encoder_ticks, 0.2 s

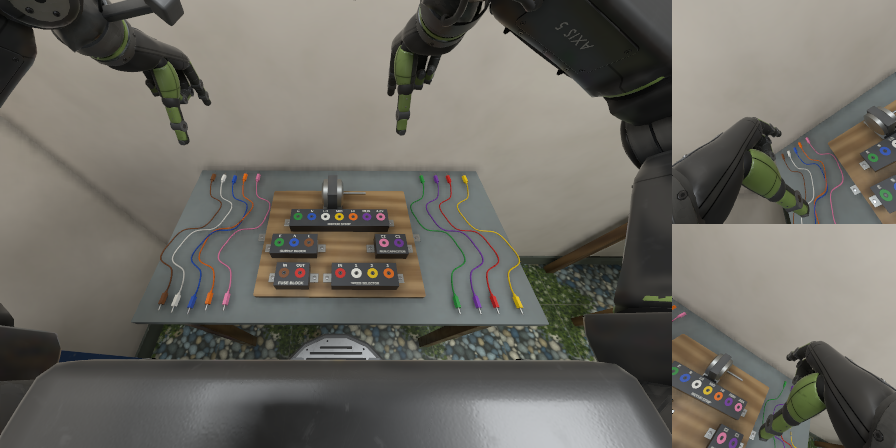R joints 101 33 -68 108 -109 103 -111, 476 -102 370, 0 0 -100, 100 0 0, 72, tips 15 -12 123, 16 105 124, 6 44 74, -10 40 66, -21 39 60. L joints 92 57 -59 113 73 -97 50, 476 251 352, 0 0 -100, -100 0 0, 72, tips 15 12 123, 15 -106 124, 6 -44 74, -10 -40 66, -21 -39 60. Torso joints 425. Base. Head 0 56. Camera 93 0 582, 56 0 -83, 0 -100 0
3198,2425,1278,3279,812,3222,781,72,15,-12,123,16,105,124,6,44,74,-10,40,66,-21,39,60,3093,2696,1377,3333,2880,941,2613,72,15,12,123,15,-106,124,6,-44,74,-10,-40,66,-21,-39,60,425,0,0,2048,2049,2686

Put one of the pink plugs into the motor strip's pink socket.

3196,2418,1274,3268,807,3218,776,72,15,-12,123,16,106,124,6,44,74,-10,40,67,-21,39,59,3089,2696,1375,3323,2877,947,2605,72,15,12,123,16,-106,124,6,-44,74,-10,-41,66,-21,-39,60,425,0,0,2048,2050,2684
